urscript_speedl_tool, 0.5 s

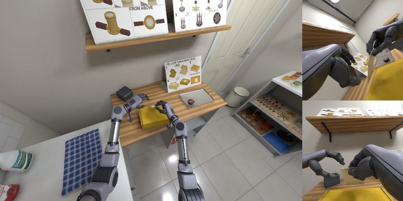R 40 583 434, -77 40 50, 13 -67 73, 0, tips 15 42 123, 21 52 125, 5 58 124, -12 43 55, -28 40 51. L -40 588 474, 57 64 51, -48 77 -42, 47, tips 15 -16 124, 23 -77 125, 5 -78 125, -14 -78 122, -35 -79 109. Base. Head 0 50. Camera 766, 0 77 64, 100 0 0

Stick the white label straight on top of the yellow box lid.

speedl(in_tool([-0.031, -0.031, 0.018, 0.00, -0.01, -0.02]), a=5) # right
rq_move(255) # right
set_thumb([0.000, -0.002, 0.001]) # right
set_index([0.000, 0.000, 0.000]) # right
set_middle([0.000, 0.000, 0.000]) # right
set_ring([0.000, 0.000, 0.000]) # right
set_little([0.000, 0.000, 0.000]) # right
speedl(in_tool([0.007, -0.003, 0.020, 0.00, 0.00, 0.00]), a=5) # left
rq_move(132) # left
set_thumb([0.000, 0.000, 0.000]) # left
set_index([0.000, 0.000, 0.000]) # left
set_middle([0.000, 0.000, 0.000]) # left
set_ring([0.000, 0.000, 0.000]) # left
set_little([0.000, 0.000, 0.000]) # left
set_base([0.000, 0.000, 0.000])
set_head([0.00, 0.00])
